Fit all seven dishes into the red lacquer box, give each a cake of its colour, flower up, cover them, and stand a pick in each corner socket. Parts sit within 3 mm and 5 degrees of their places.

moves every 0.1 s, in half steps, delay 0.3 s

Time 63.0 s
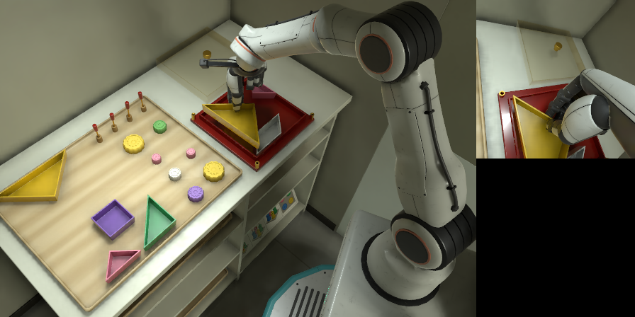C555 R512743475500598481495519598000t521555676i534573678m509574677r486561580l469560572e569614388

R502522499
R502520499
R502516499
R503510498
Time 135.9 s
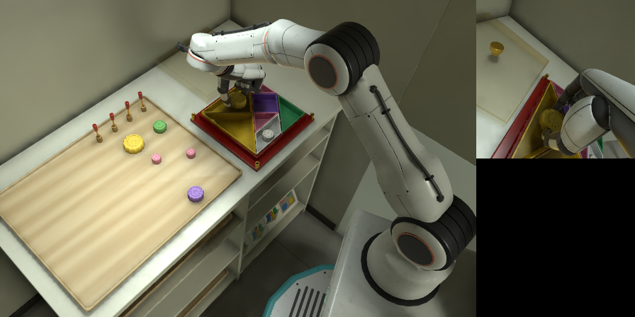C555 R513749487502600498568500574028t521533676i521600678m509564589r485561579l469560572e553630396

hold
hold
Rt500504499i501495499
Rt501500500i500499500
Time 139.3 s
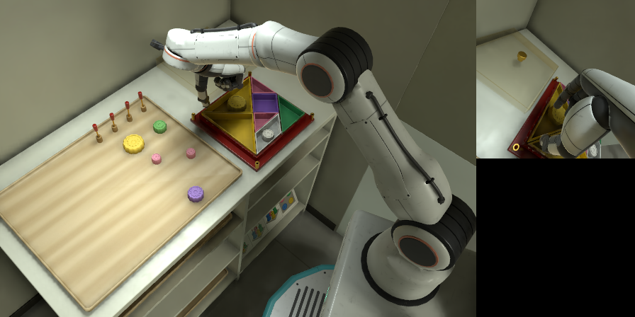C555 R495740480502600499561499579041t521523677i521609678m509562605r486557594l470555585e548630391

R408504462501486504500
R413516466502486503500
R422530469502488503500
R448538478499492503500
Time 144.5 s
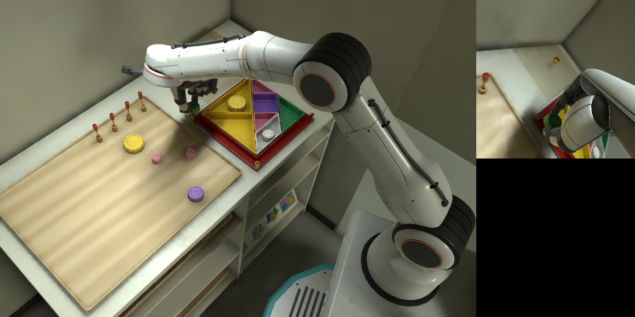C555 R486737469508600498528500596016t522540676i522590678m510564589r485560580l469559572e550623383

R600498511499484488500
R602498510499484488500
R602498510499486488500
R600498511499486488500
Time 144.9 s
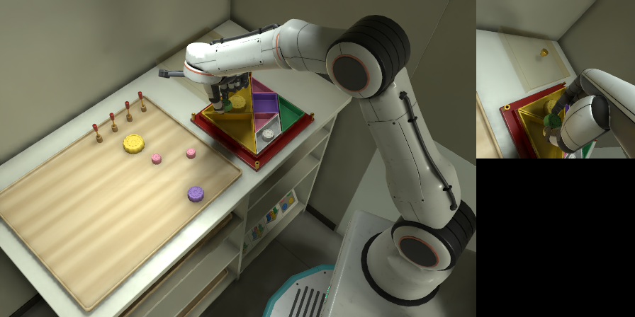C555 R508737472516599498517499599016t522540676i522590678m510564589r485560580l469559572e561615382

R599500509499486491500
R600504511500486490500
R596512509500486490500
R586520508500488490500
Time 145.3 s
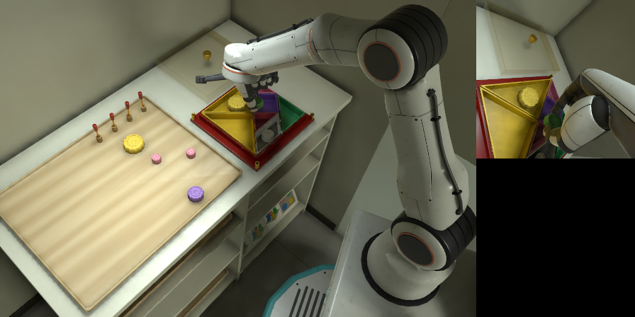C555 R528738474523597499506499600016t522540676i522590678m510564589r485560580l469559572e569610381

R562528505501492494500
R533530502502496496500
R513520498
hold
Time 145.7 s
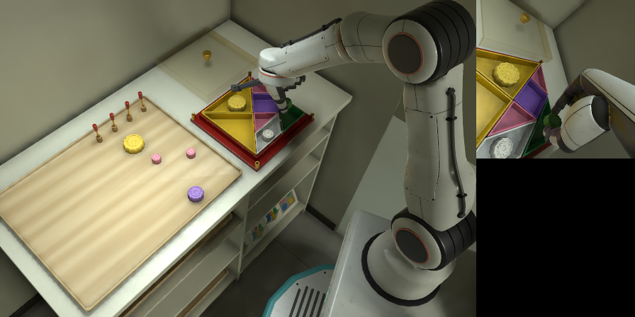C555 R549742477529596501496500600015t522540676i522590678m510564589r485560580l469559572e578607381

R500498500500500500500
hold
hold
R502500499501496504500
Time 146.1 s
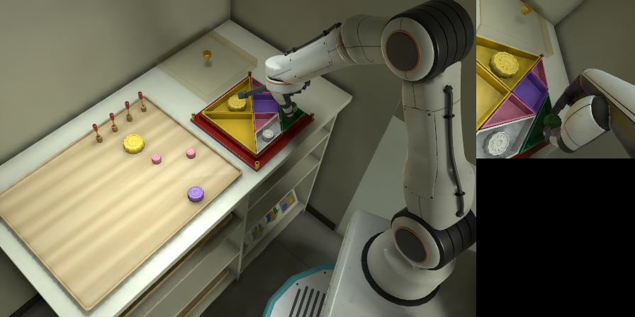C555 R550745477530595502495499600015t522540676i522590678m510564589r485560580l469559572e577608383

R502504499500492507500
R504510499500492507500
R503516498500494507500
R502524499
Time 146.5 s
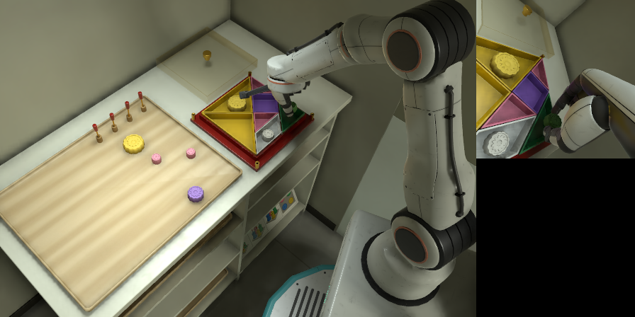C555 R550745477528596503493499600015t522540676i522590678m510564589r485560580l469559572e578608383

R500526500
R502522499
R501516497
R501508497
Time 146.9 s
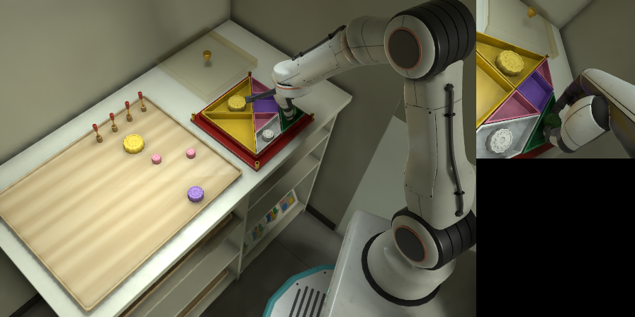C555 R551750477525597503489500599015t522540676i522590678m510564589r485560580l469559572e579608384

hold
R502498499501500502500
hold
hold
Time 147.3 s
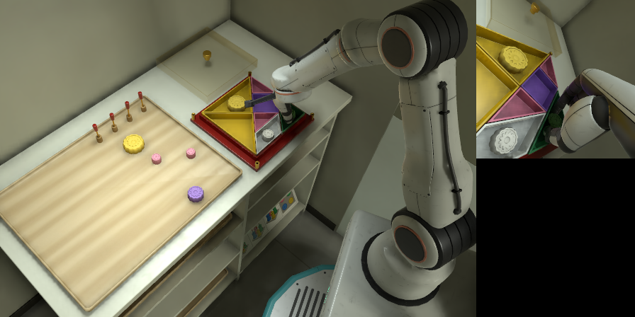C555 R551753477525597503489499599015t522540676i522590678m510564589r485560580l469559572e577610386

hold
hold
R501498497
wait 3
Rt500504499i500496499
Rt499500500i500499500
Rt500499500i500501500
Rt500498500i500502500
Rt500498500i500502500
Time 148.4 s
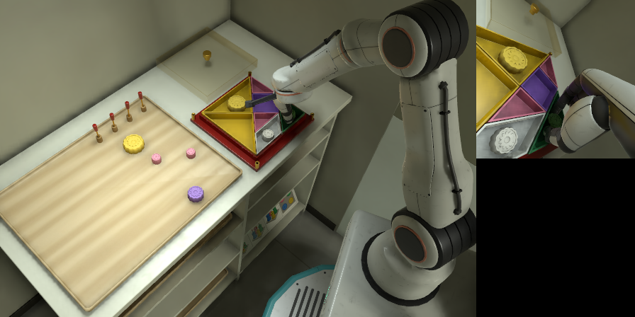C555 R551753477524597504489499599016t522540676i521590678m510564589r485560580l469559572e577609386

Rt500498500i500503500
Rt500495500i500506500m500498506r500499502l501497503
Ri500506500m500499506r500497509l501497505
Rm499499508l501497508
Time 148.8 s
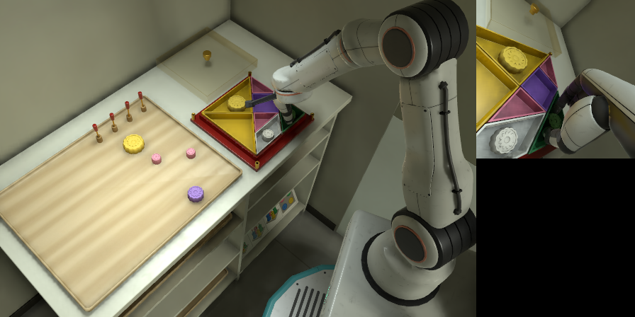C555 R551753477524597504489499599020t521537676i521593678m510564589r485560580l469559572e577609386

R501500497t500496501m499500509r500499504l501499506
Rt500495501m500500504r500500503l501499505
Rt499495501m500500503r500500503
Rt499495501m500500503l500500503
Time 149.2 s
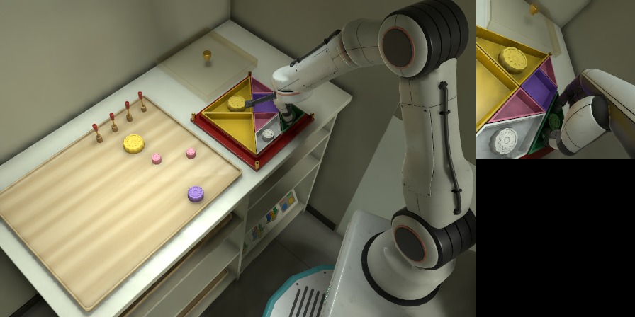C555 R550753477524597504489499599024t522535676i522599678m509562597r486557588l469556579e577610386

Rm500499505r500500503
Rt498494501m500500503r500500503
R502492496m500500503
R502478496
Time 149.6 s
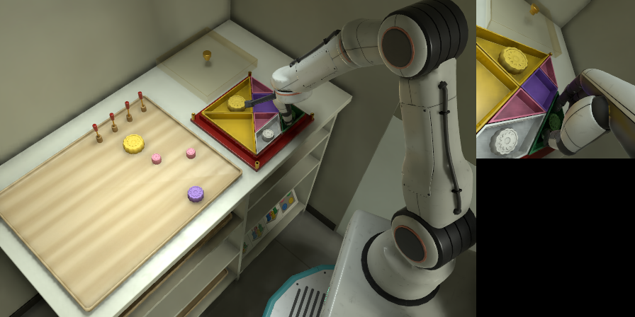C555 R550753477524597504489499599025t522534676i522600678m509562601r486557591l470555583e577610386

R502466496t497494500
R503460498t497494500
R502470499
R500484500t501503500
